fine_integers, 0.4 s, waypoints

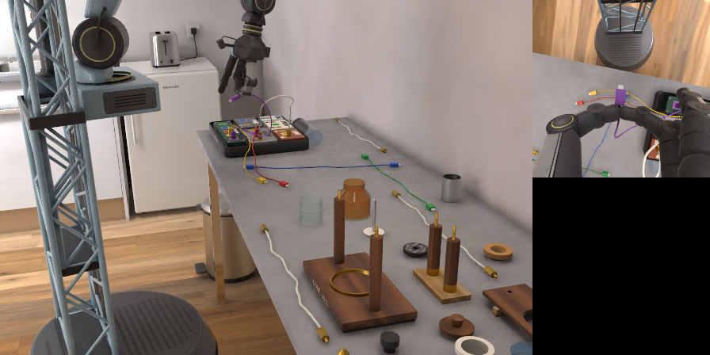R 442 -52 247, -24 2 -97, 8 100 0, 0, tips 0 -13 158, 30 99 175, 0 6 160, -30 105 172. Base. Camera -250 -1659 599, 41 85 -33, 90 -44 -3
44180,-5188,24652,-1202,-29010,-80,0,0,-1256,15829,3034,9912,17503,0,588,16024,-3034,10482,17234,0,0,0

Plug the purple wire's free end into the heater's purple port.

45092,2755,26579,-9655,-28739,-1157,0,0,-573,15354,3034,9905,17508,0,-604,15310,-3034,10836,16964,8,1,-3
